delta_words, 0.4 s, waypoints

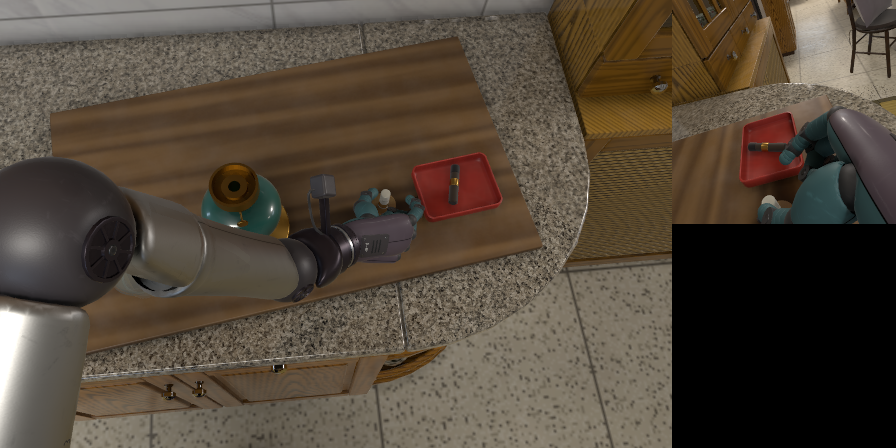R 95 779 369, 15 60 78, 98 0 -19, 25, tips 16 19 124, 15 74 125, 6 44 74, -10 40 66, -21 39 60. Camera 893, 2 92 39, 100 -2 0

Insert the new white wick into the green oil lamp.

R left 8 down 11 tipaway 1 close 1t500500500i500500500m500500500r500500500l500500500
